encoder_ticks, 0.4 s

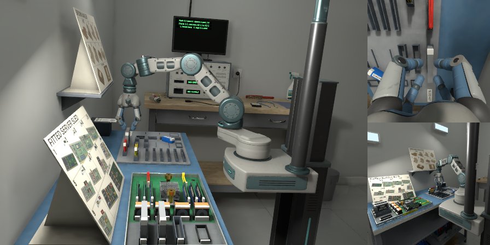R joints 66 -50 39 69 0 73 30, 585 -282 102, 0 0 -100, 70 -72 0, 42, tips 0 -30 158, 30 0 157, 0 31 158, -30 0 158. Torso joints 569. Base. Camera 513 1277 486, -12 -97 -22, -99 11 7
2801,1474,2487,2827,2050,2878,2388,42,0,-30,158,30,0,157,0,31,158,-30,0,158,569,0,0,2048

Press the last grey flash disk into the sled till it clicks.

2801,1473,2490,2829,2055,2871,2381,42,0,-30,158,30,0,157,0,31,158,-30,0,158,569,0,0,2048
